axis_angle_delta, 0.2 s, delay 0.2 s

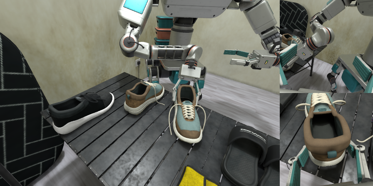R 588 -142 536, 67 -26 -70, -29 -95 7, 93. L 469 84 722, -40 -91 -7, -92 40 -2, 144. Camera 1078 -437 952, -80 11 -59, 11 99 4

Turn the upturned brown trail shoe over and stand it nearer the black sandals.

right position: 0.0 0.0 0.0; rotation: 0.64 0.46 0.61 0.8; gripper: 10.8
